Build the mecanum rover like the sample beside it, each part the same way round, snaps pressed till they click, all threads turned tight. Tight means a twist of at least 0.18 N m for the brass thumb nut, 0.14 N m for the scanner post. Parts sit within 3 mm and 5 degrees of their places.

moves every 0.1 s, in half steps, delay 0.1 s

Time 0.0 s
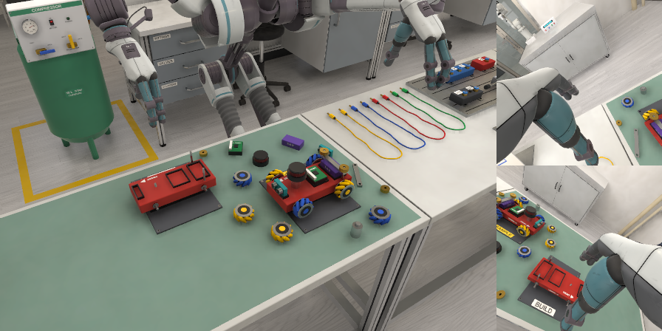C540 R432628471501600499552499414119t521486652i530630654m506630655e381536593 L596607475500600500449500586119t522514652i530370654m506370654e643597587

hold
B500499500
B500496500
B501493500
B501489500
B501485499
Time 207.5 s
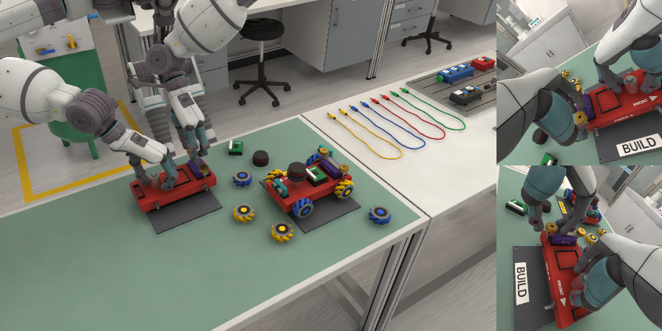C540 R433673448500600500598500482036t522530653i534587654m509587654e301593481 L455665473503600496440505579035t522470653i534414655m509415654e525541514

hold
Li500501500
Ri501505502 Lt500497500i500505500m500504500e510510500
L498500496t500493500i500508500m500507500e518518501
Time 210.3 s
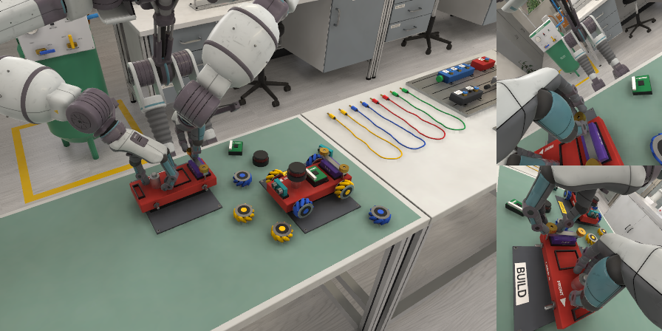C540 R433673448500600500598500482036t522530653i534586654m509587654e301593481 L455665473497600503530504405016t522462653i534426654m509424654e529558511

L496502494500596498500e481610477
Rm501500501 L496502496500550496500
hold
hold
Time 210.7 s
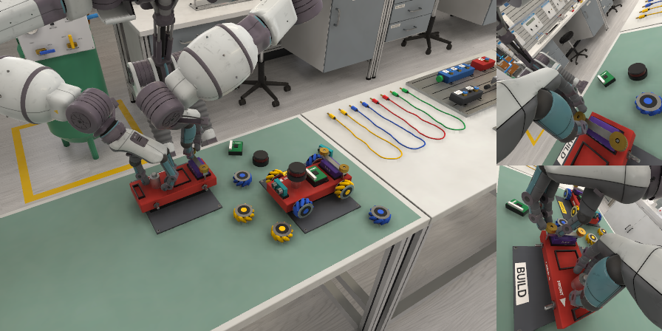C540 R433673448500600500598500482036t522530653i534586654m509587654e301593481 L455665472500600504486504401016t522461653i534426654m509423654e526572508

Rt500495501i501508502
L498500498500498500500t499493498i499503499m500504499e504514500
L498500498500492500500t500499500i500501500m500501500e512522504
L500502498500468500500t500501500i500499500m500499500e526522511
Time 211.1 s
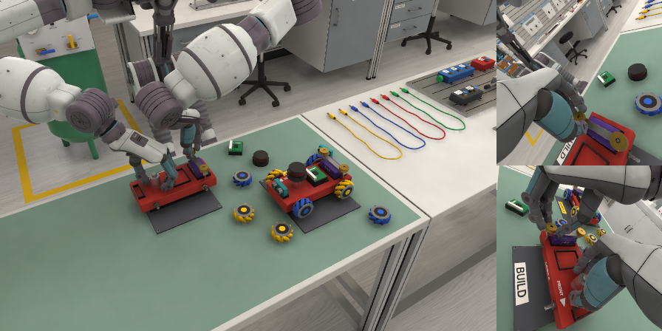C540 R433673448500600500598500482036t522529653i534586655m509586655e301593481 L455665472500600504489504401017t522462653i534426655m509423654e527575508

Ri501509501m500501500 L500500496500428500500e559534528
Rt499494501 L500500498500396500500t500501500i500499500m500499500
Rt499494501m500501500 L504500498500386502500t500501500i500499500m500499500
L504500498500386502500t500504500i499496500m500495500
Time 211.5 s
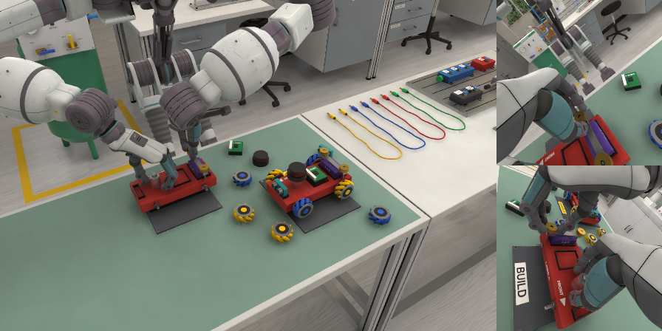C540 R433673448500600500598500482036t522530653i534586655m509587654e301593481 L455665472499600503552503415021t521464653i534423655m509421655e543579517

L502500498500392504500t500507500i499490499m500493500e590476567
L500498498500396504500t500506500i499489499
L502498498500398504500t500503500i500494500
L502502502500400504500i500499500
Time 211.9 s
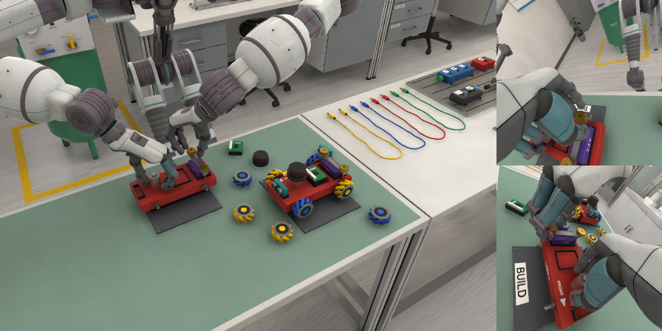C540 R433673448500600500598500482036t522530653i534587655m509587654e301593481 L455665472497600501597503477035t521470653i533413654m509415655e560572530

L502500500500416504500e525410537
Rt499494501 L498498500498436502500
L498500498498448500500
Ri501509501 L498500498500450500500
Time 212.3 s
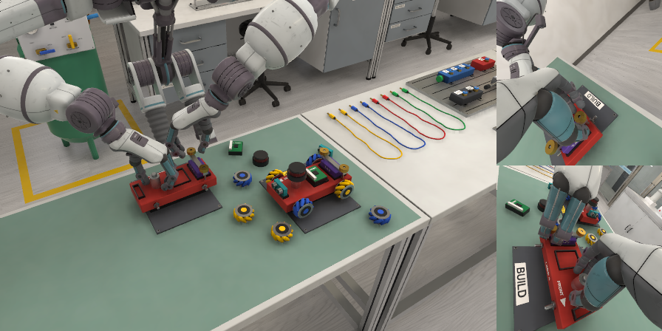C540 R433673448500600500598500482036t522530653i534586655m509587654e301593481 L455665472496600498596504529035t521470653i533414654m509414655e559550534

Rt499493501m499501500 L498502500500452502500
L500500500500458500500
L502500498500464500500
L502502496500466498500e389414480
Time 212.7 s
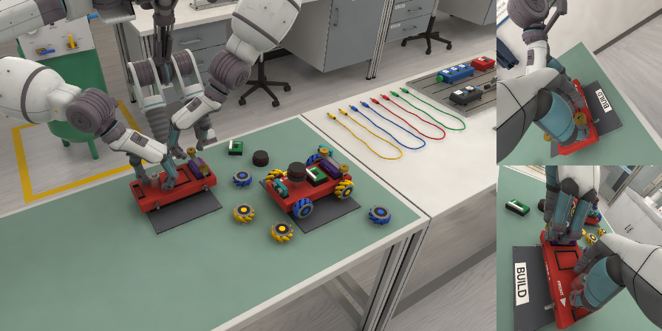C540 R433673448500600500598500482037t521530653i533587654m508587654e301593481 L454665473495600498582505558035t521470653i533414654m509414655e536524529

L502502496500466498500e406440485
L502502496498466498500e436462490
Rm501500501 L500502498498466498500e456478493
Ri502509502 L500502498500456500500e450478492
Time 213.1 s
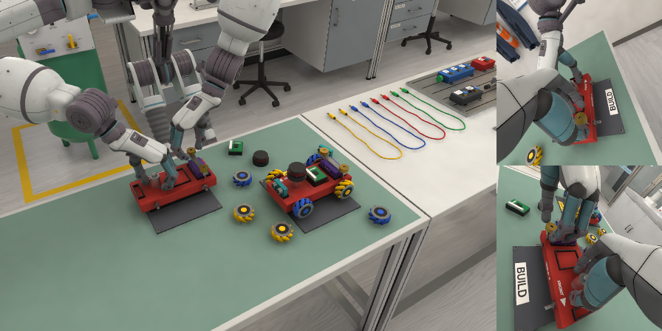C540 R433673448500600500598500482037t521530653i533587654m508587654e301593481 L455665472497600496564505577035t521470653i533414654m509414655e522515526

Rt499492501 L498504500502442500500e440480488
L498502498500434498500e444486486
L498502498500430498500e459504483
L500504500500424498500e485522480
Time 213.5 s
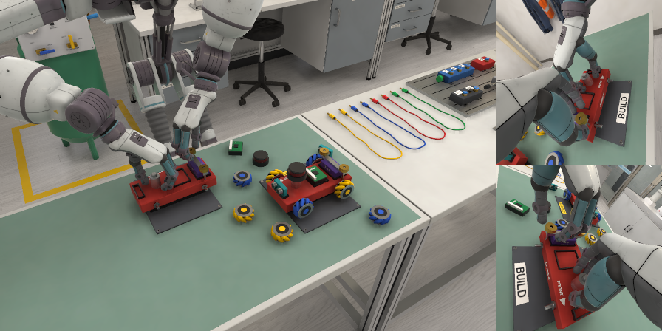C540 R433673448501600500598499482038t521528653i534587655m509587655e301593481 L455665472498600495522505597035t521470653i533414654m509414655e513513524

Ri501509501 L498504498500422498500e513550472
Rt499495501m500499500 L498504498500420500500e537578467
L496504496500418500500e553606462
Rt499497500 L496504496500416500500e559632460
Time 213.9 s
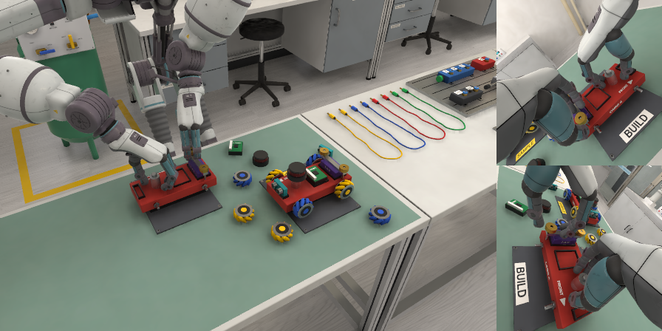C540 R433673448500600500598500482039t521527654i534587655m509587655e301593481 L455665473501600495463505593035t521470653i533414654m509414655e520528517

Rm500500499 L498504496502440498500e543606471
Rt499498500i501509501 L498504498502474498500
hold
Rt499499500
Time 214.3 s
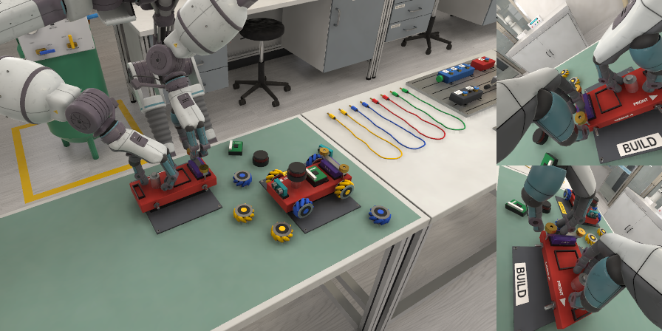C540 R433673448500600500598500482039t521527653i534587655m509587654e301593481 L455665473503600497440505580035t521470653i533414654m509414655e525541514

hold
Rt500499501
Lt500498501i500501501m500503500
Rt500500501 L500500496t500495501i500505501m500506500e514516500
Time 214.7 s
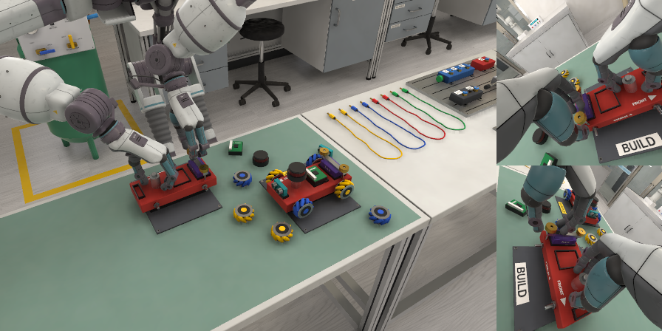C540 R433673448500600500598500482039t521528653i534588655m509587654e301593481 L454665473503600496440505580034t521469653i533414654m509415655e525541514

Rm500500501 Lt500492500i500508500m500509500e524528501
Rt499500500i501507501 Lt500494500m500505500e522526501
Rt500501500 Lt500495500i500507500m500506500e518524501
L502502496498502502500t500501500i500505500m500504500e524524501
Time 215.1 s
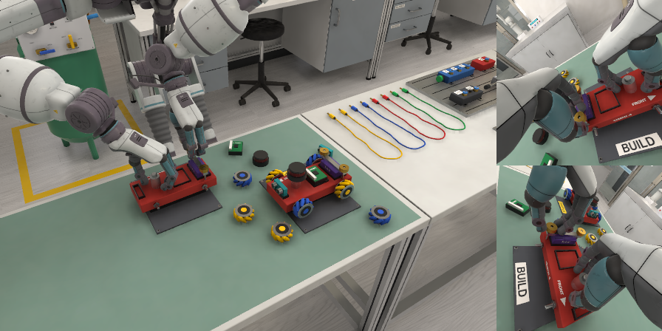C540 R433673448500600500598500482039t521528654i534588655m509587655e301592481 L454665473503600496440505580021t521464654i533422655m509422655e529546514

Ri501507501 L500504498500514502500t500496498i500501499m500502499e538532509
Ri501506501 L502502496500552500500t501490497i500502498m500503498
L502502496500586500500t501486496i499503498m500505497
L504500498500602502500t501489497e584470565
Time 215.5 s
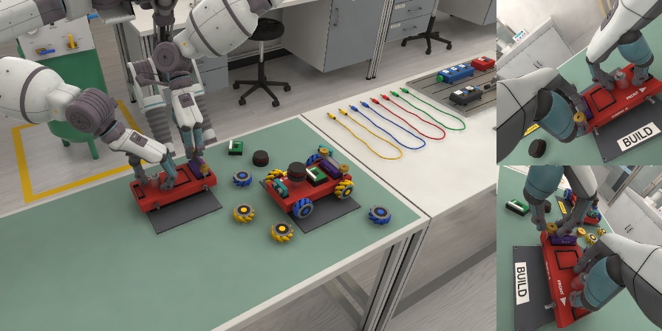C540 R433673448500600500598500482039t521528654i534588655m509587655e301593481 L454665473502600496471505595018t522463653i533425654m509424654e540549519

Rt500502500 L504500496500606502500t500487497i499503499e574462566
Ri501505501 L504500496500604502500t500486496i500504499m499506497e558460560
L504500496500600504500m499506498e529452545
Rt501503499m500500499 L504500494500594504500
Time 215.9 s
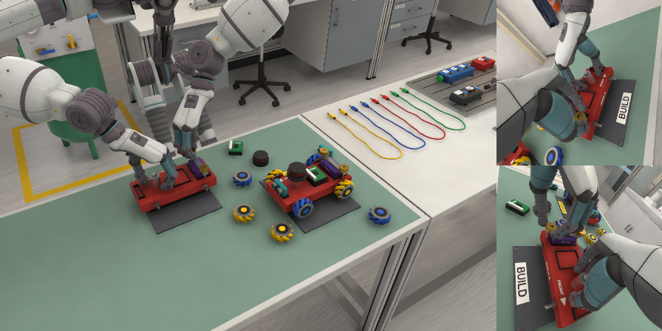C540 R433673448500600500598500482039t521528654i534587655m509586655e301593481 L455665473499600495545504589017t523462653i533425654m509424654e550539531

L502500494502590502500
L502500494502588502500
Rt501504500m500500501 L500500492502592502500
L500500492502598502500e427476464
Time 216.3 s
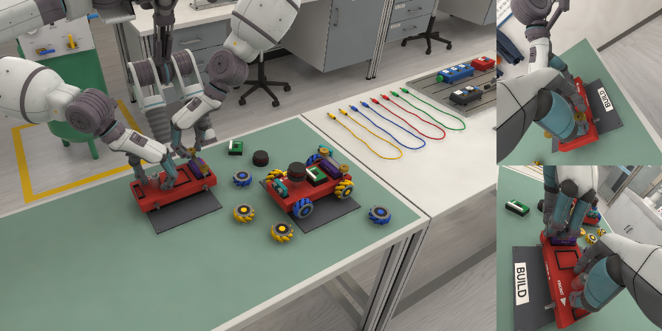C540 R433673448501600500598499482038t521528653i534587655m509587654e301593481 L455665473496600497591505542016t523462653i534425654m508425654e539527529

Ri501505501 L500500492502600500500
L502500494502602500500t497486496m500504498
L500500494502602500500e441532452
Ri501504501 L496500494502604498500e473566455
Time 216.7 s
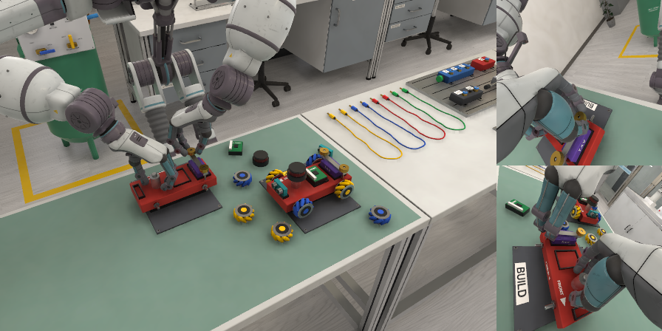C540 R433673448500600500598500482038t521528653i534587655m509586655e301593481 L455665473495600500595505469016t523462653i534425654m508424654e527530520

Rt501504500m500501500 L496500496502608498500e501600458
L498502496502610498500e507618460
Rt501505499i501504500e504504498 L498502494502614498500e497630460
L496502496500618496500i499504499m500506498e487636464
